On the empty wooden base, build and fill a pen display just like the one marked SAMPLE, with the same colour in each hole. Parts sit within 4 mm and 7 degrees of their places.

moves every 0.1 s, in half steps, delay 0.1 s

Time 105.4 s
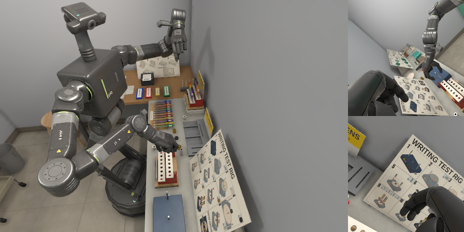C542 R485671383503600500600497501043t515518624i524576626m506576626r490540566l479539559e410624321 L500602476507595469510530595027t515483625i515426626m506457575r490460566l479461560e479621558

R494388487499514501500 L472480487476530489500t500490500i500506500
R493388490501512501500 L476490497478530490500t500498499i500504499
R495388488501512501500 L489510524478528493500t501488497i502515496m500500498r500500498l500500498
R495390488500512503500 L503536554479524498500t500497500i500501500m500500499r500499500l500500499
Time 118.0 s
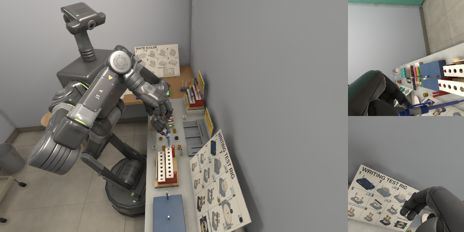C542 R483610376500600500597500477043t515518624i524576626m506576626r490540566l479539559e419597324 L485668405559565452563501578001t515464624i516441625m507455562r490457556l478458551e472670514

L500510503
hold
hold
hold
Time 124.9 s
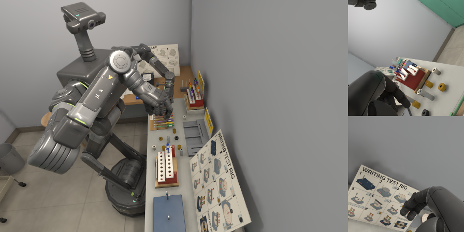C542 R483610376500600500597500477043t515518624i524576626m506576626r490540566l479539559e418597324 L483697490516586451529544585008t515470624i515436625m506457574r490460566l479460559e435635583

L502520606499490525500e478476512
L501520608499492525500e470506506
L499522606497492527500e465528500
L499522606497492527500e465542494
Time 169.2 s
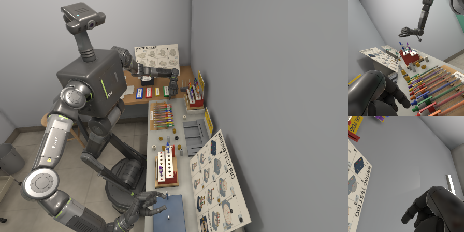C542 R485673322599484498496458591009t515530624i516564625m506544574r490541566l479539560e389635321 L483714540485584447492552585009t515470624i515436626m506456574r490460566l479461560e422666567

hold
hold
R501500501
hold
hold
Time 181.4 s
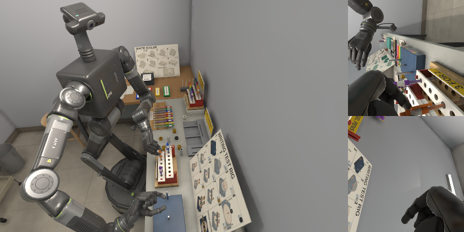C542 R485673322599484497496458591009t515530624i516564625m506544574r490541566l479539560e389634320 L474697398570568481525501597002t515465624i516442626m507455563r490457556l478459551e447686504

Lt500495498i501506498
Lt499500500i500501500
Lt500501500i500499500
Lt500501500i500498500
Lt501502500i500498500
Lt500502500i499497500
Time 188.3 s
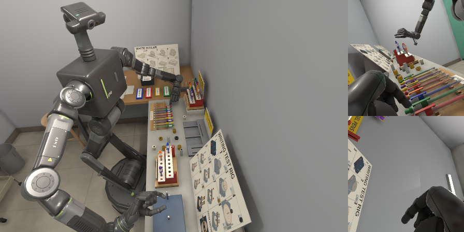C542 R485673322599484497496458591009t515530624i516564625m506544574r490541566l479539560e390634320 L484722531470579447491553584009t515470624i515436626m506457574r490459566l479461560e433664566

L496514493
hold
L500500500
hold
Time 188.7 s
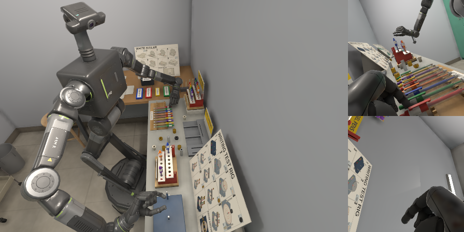C542 R485673322599484497496458591009t515530624i516564625m506544574r490541566l479539560e390634320 L483726529471580447491553584009t515470624i515436626m506457574r490459566l479461560e433666565

hold
Lt500497500i501506499
Lt500495500i501507499
Li501507500
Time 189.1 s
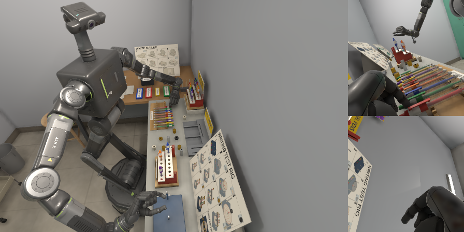C542 R485673322599484497496458591009t515530624i516564625m506544574r490541566l479539560e390634320 L483726529471580447491553584008t515470624i515437626m506457574r490459566l479461560e432666565

Lt500496500i500504500
Lt500500499i500501499m500500499
Li500500499r500500499l500500499
Lm500500498
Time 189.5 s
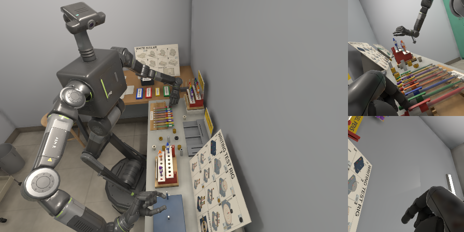C542 R485673322599484497496458591009t515530624i516564625m506544574r490541566l479539560e390634320 L483726529471580447491553584003t515467625i516442626m506457574r490459566l479461560e432666565

Lt500499500
L500498500503502500500r500500499
L500492500506504500500l501500499
L499486499507506499500
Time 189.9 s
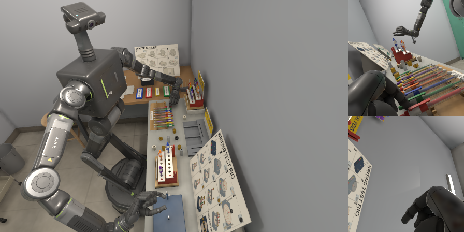C542 R485673322599484497496458591009t515530624i516564625m506544574r490541566l479539560e390634320 L483726529470580448492552585004t515468624i516441625m506456573r490459565l478461559e432666565

L499484499509508498500i500501500
L500482497510508499500
L500482497511508501500
L499480499513508499500t500498500
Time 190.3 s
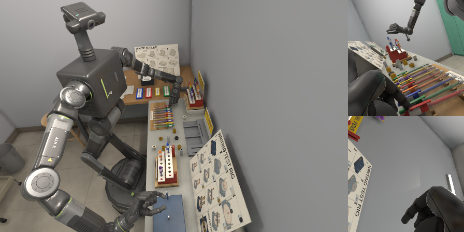C542 R485673322599484497496458591009t515530624i516564625m506544574r490541566l479539560e390634320 L482723529469583455497547588004t515468624i516441626m506456573r490459564l479461558e432664567

L496478498514508498500
L494476497514506498500
L494480497511506501500i500502500e499476520
L496484498508504500500
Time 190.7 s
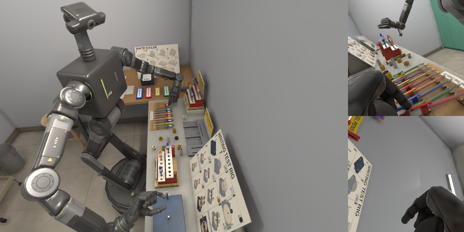C542 R485673322599484497496458591009t515530624i516564625m506544574r490541566l479539560e390634320 L481719529467588465502538593003t515467625i516441626m506456573r490459564l479461558e431660571

hold
hold
L500498500500500500500
L501498499
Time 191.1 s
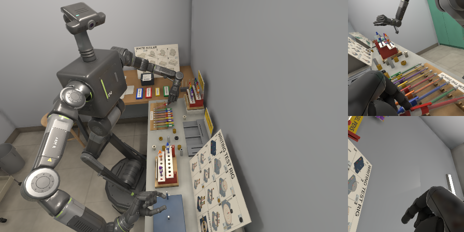C542 R485673322599484497496458591009t515530624i516564625m506544574r490541566l479539560e389634320 L481717529466589469504534594003t515467625i516442626m506457572r490459564l479461558e431657573

hold
L500494500t501496499i501504499
L500476500t501491498i502508497m500500498r500500498l500499499
L500454500t501488496i502511495m500500497r500500497l500500497
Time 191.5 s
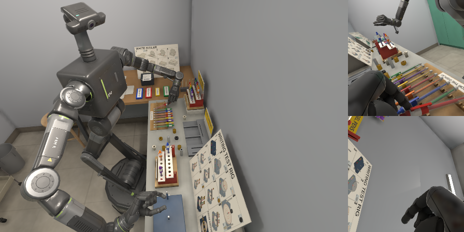C542 R485673322599484497496458591009t515530624i516564625m506544574r490541566l479539560e389634320 L481717528466589469504534594003t515467625i516442626m506457572r490459564l479461558e431657573

L501436499501502499500m500500497
L500420494499502496500t501488496i501511496m500500497r500500497l501499498
L499406487498502491500m500500497r500500497l501499498
L498396480496504487500t502488497m500500497l500499498
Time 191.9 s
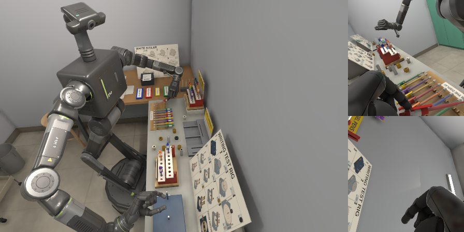C542 R485673322599484497496458591009t515530624i516564625m506544574r490541566l479539560e389634320 L481704528468590470505533594001t515466624i516443625m506456569r490460561l479460555e429650578

L497392476498506486500m500500497r500499497l500500498
L497390476496506484500e491458519
L496392474495506486500m500500497l500499498
L496394466496506484500
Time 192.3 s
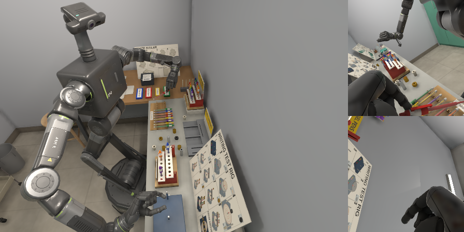C542 R485673322599484497496458591009t515530624i516564625m506544574r490541566l479539560e389634320 L480682523477592470512534593001t515465624i516443625m506456565r490459558l479460553e426641583

L495404450497508481500m500499498r499499499
L493420430494508478500
L493448412494508478500e527478503
L492470399494508478500e537466505
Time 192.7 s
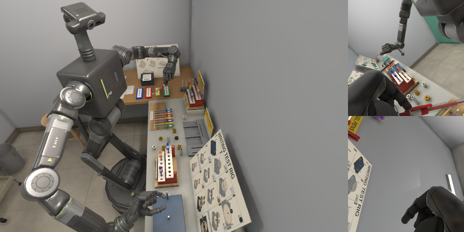C542 R485673322599484497496458591009t515530624i516564625m506544574r490541566l479539560e389634320 L480662513488594468522534592002t515465624i516443625m506455563r490458556l478459551e428638584

L493486403495508480500e544458503
L494496413494506481500e545458499
L495500420495504483500e543490491
L495502423494504484500e542546472
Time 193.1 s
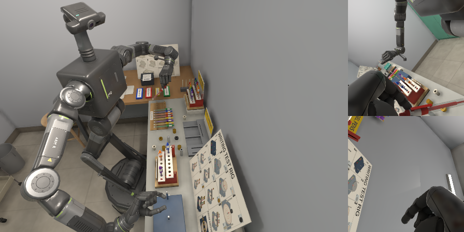C542 R485673322599484497496458591009t515530624i516564625m506544574r490541566l479539560e389634320 L478658493500594466532532589002t515465624i516443625m506455563r490458556l478459551e437629584

L495502420494506484500e547576460
L496502409495506483500
L493500398495506480500
L491498389495508477500
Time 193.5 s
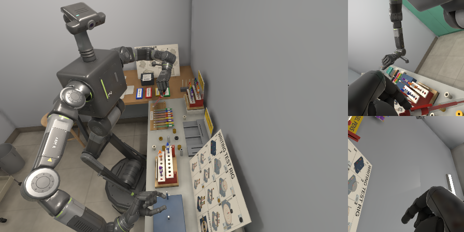C542 R485673322599484497496458591009t515530624i516564625m506544574r490541566l479539560e389634320 L477659476509593464539530587002t515465624i516443625m506455563r490458556l478459551e447641577

L491500389494508476500
L491500389494508476500
L489500391494506478500
L491500392494506478500
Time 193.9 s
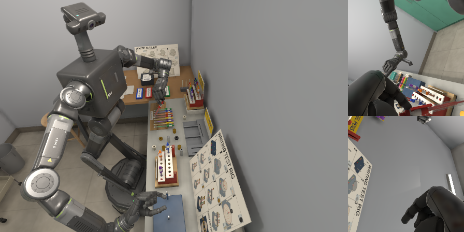C542 R485673322599484497496458591009t515530624i516564625m506544574r490541566l479539560e389634320 L476659452522589460549525584002t515465624i516443625m506455563r490458556l478459551e463655558

L491502392495508477500
L489502391494508476500
L491502392494508476500
L490502400494510473500e518518395
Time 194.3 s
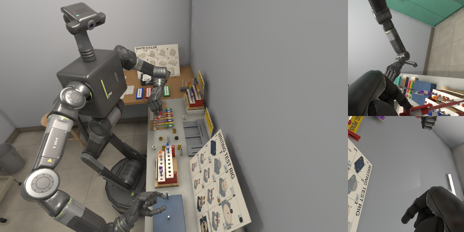C542 R485673322599484497496458591009t515530624i516564625m506544574r490541566l479539560e389634320 L475659429533583456557519580002t515465624i516443625m506455563r490458556l478459551e474662534

L491504410494512467500
L492508426493512466500
L494514443492512464500t503488496i502511497r500499499
L496534466494508473500
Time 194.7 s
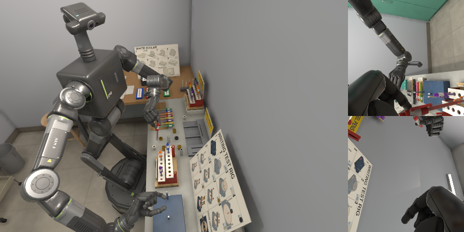C542 R485673322599484497496458591009t515530624i516564625m506544574r490541566l479539560e389634320 L474659409547573450566509575002t515465624i516443625m506455563r490458556l478459551e477664515

L498556486498504486500
L499566499499502496500
L500566503
L500558503
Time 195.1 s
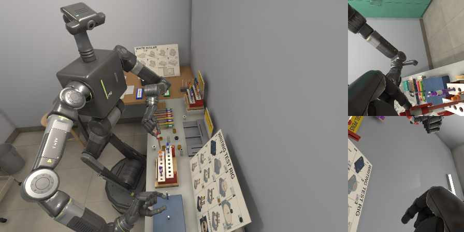C542 R485673322599484497496458591009t515530624i516564625m506544574r490541566l479539560e389634320 L473669404554565446570502572001t516465624i516442626m506455563r490457556l478459551e473668515

L500550503
L500530503
hold
hold
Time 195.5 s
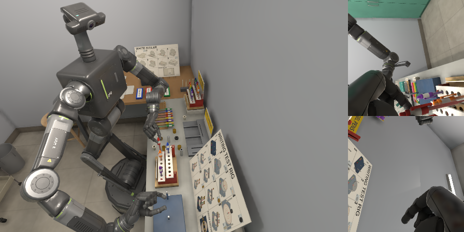C542 R485673322599484497496458591009t515530624i516564625m506544574r490541566l479539560e389634320 L473679404553565446570502572001t516465624i516442626m506455563r490457556l478459551e469672519

hold
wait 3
L500496503
hold
hold
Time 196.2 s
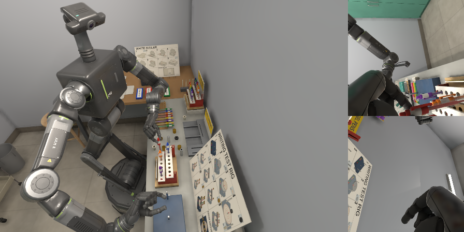C542 R485673322599484497496458591009t515530624i516564625m506544574r490541566l479539560e389634320 L473679404553565446570502572001t516465624i516442626m506455563r490457556l478459551e469672519

hold
L501500504501504501500
L501502504501508501500
L501506504501508501500
L501510504501506501500
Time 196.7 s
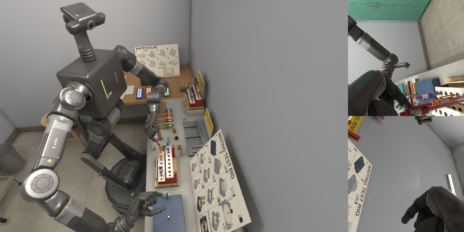C542 R485673322599484497496458591009t515530624i516564625m506544574r490541566l479539560e389634320 L473679404552566445572502570001t516465624i516442626m506455563r490457556l478459551e470670519

L501512504
L500514503
L499514501
L499514501
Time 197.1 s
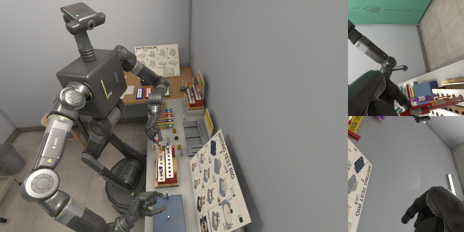C542 R485673322599484497496458591009t515530624i516564625m506544574r490541566l479539560e389634320 L474682405550566444574502568001t516465624i516442626m506455563r490457556l478459551e470670521

hold
hold
hold
L500518503t501489496i502513495
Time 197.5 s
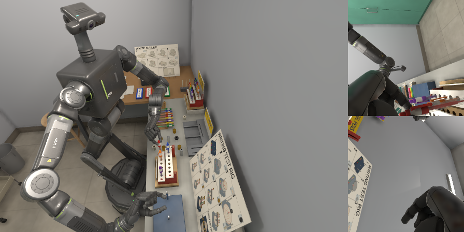C542 R485673322599484497496458591009t515530624i516564625m506544574r490541566l479539560e389634320 L473684404550566444574502568001t516465624i516442626m506455563r490457556l478459551e470671521

L500536503
L500544503
L501540501i501511496
L500534503
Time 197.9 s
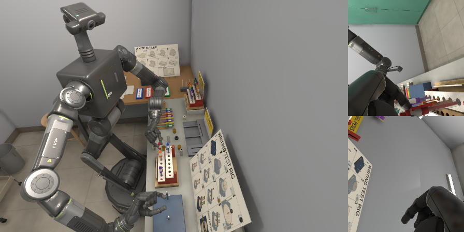C542 R485673322599484497496458591009t515530624i516564625m506544574r490541566l479539560e389634320 L473690404550566444574502568002t516466624i517443625m506455563r490457556l478459551e468672522

L500524503e487510501
L500520503
L500516503
hold
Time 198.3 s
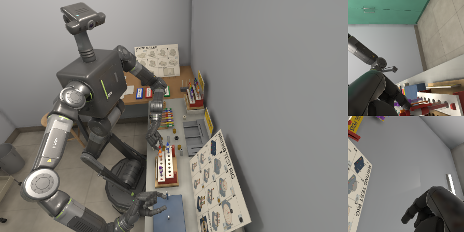C542 R485673322599484497496458591009t515530624i516564625m506544574r490541566l479539560e389634320 L473696405550566444574502568002t516465624i516443625m506455563r490457556l478459551e465674523

L501502501
hold
hold
Lt501491498i501509497
Lt500497499i500503499
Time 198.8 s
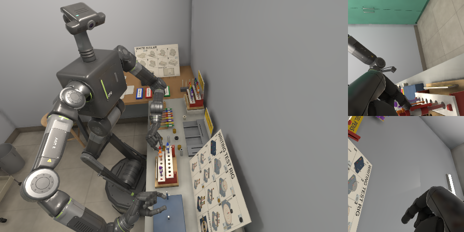C542 R485673322599484497496458591009t515530624i516564625m506544574r490541566l479539560e389634320 L473698405550566444573502568002t515465624i516443625m506455563r490457556l478459551e465674523

Lt500501500i500499500
Lt500501500i500499500
Lt501502500i500498500
Lt501502500i500498500
Lt500503500i499497500
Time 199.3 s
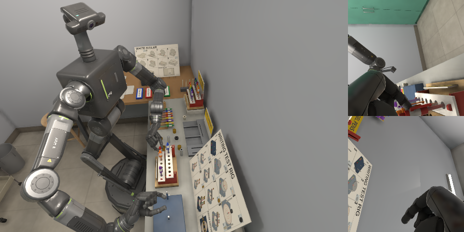C542 R485673322599484497496458591009t515530624i516564625m506544574r490541566l479539560e389634320 L473698405550566444573502568005t515468624i516441626m506455563r490457556l478459551e465674523

Lt500502500i499496500m500501503r500501502l500501502
Lm500502504r500501504l500501503
Lm500501507r500503505l501503504
Lr500501506l501501505
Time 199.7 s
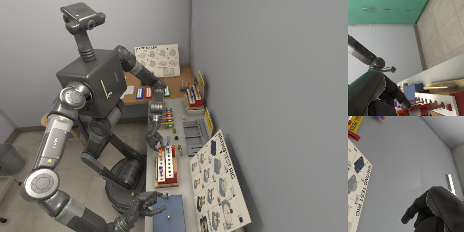C542 R485673322599484497496458591009t515530624i516564625m506544574r490541566l479539560e389634320 L473698405550566444573502568009t515470624i515437626m506456565r490458558l478459553e465674523

Lm500500503
Lm500500502r500499503l500500503
Lm500500502r500500502
Lm500500502l500500502
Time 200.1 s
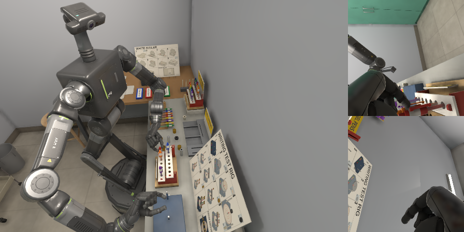C542 R485673322599484497496458591009t515530624i516564625m506544574r490541566l479539560e389634320 L473698405550566444573502568009t515470624i515436626m507457571r490459564l479461558e465674523

L500494503m500500502r500501501
L500478503m500500502
L501462507501500501500r500500501
L504460531500496508500
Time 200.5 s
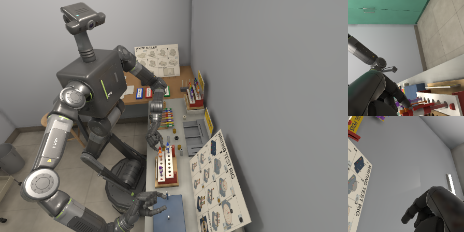C542 R485673322599484497496458591009t515530624i516564625m506544574r490541566l479539560e389634320 L473695405550566444574502568009t515470624i515436626m507457573r490460566l478461560e465674523

L507472564501494518500
L511492593500490527500
L513506607499488531500
L515514611498488534500
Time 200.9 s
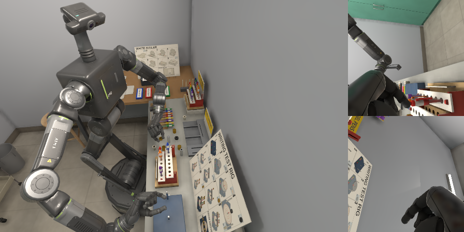C542 R485673322599484497496458591009t515530624i516564625m506544574r490541566l479539560e389634320 L475691419543573447569512572009t515470624i515436626m507457574r490460566l478461560e466669534

L515514611500488533500e468454605
L516516610500488533500
L515516611500488533500
L516516613500488533500
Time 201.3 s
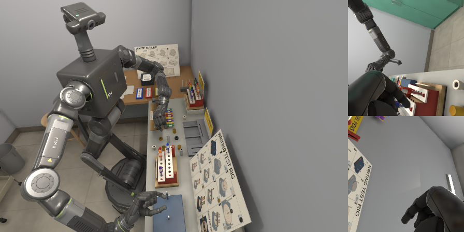C542 R485673322599484497496458591009t515530624i516564625m506544574r490541566l479539560e389634320 L477695442529581449557528577009t515470624i515436626m507457574r490460566l478461560e459660556

L516516613498488534500
L516518613498488534500
L516516613500488533500
L516516613501488534500
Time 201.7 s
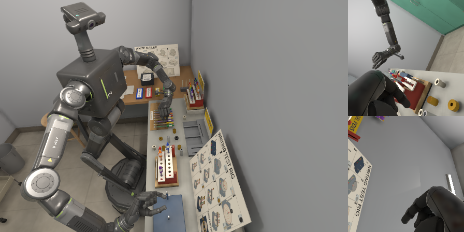C542 R485673322599484497496458591009t515530624i516564625m506544574r490541566l479539560e390634320 L479698466514586450542540581009t515470624i515436626m507457574r490460566l478461560e450649571

L516518613500488535500
L516518610498488534500
L515518611500488533500
L515518611501488534500e491468517
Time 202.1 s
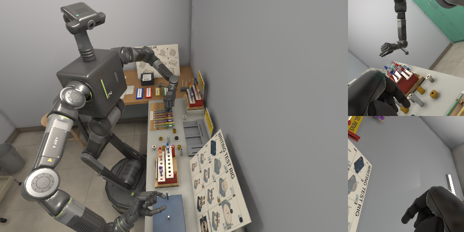C542 R485673322599484497496458591009t515530624i516564625m506544574r490541566l479539560e390634320 L482702489497587450524549584009t515470624i515436626m507457574r490460566l478461560e442640579

L516518613501488534500e498476510
L518518611500488533500
L516520610500490533500
L514526601501490531500
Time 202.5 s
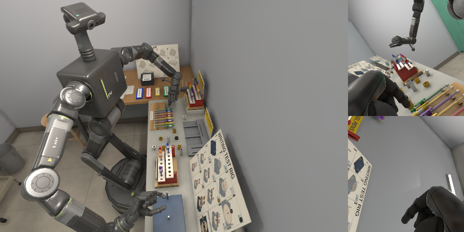C542 R485673322599484497496458591009t515530624i516564625m506544574r490541566l479539560e389634320 L484706513482584449504553585009t515470624i515436626m507457574r490460566l478461560e440635581

L510530585500492527500
L505538550499496517500
L502540520501498507500
L500526500
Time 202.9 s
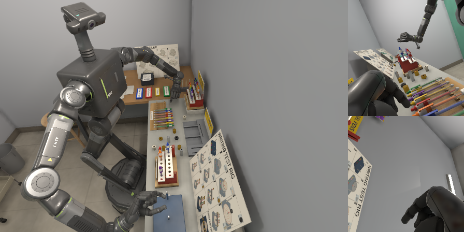C542 R485673322599484497496458591009t515530624i516564625m506544574r490541566l479539560e389634320 L486712528472579446492554584009t515470624i515436626m507457574r490460566l478461560e441641579

L500510497
hold
hold
hold
hold
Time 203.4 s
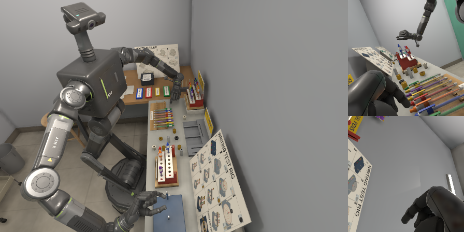C542 R485673322599484497496458591009t515530624i516564625m506544574r490541566l479539560e389634320 L486714527472580447491553585009t515470624i515436626m507457574r490460566l478461560e441643578

hold
L501500499
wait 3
L497516494
L495534488500502503500
L491542484
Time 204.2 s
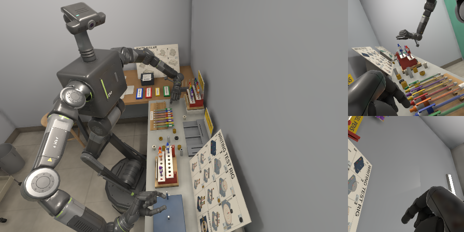C542 R485673322599484497496458591009t515530624i516564625m506544574r490541566l479539560e389634320 L486716527472580447492553585009t515470624i515436626m507457574r490460566l478461560e442644577

L492540483
L491534484
L491526487
L493514493
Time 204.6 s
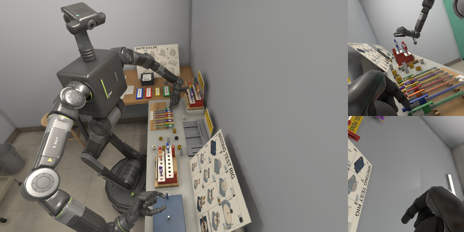C542 R485673322599484497496458591009t515530624i516564625m506544574r490541566l479539560e389634320 L484724523470579447492553584009t515470624i515436626m507457574r490460566l478461560e442651573

hold
hold
hold
L503498500
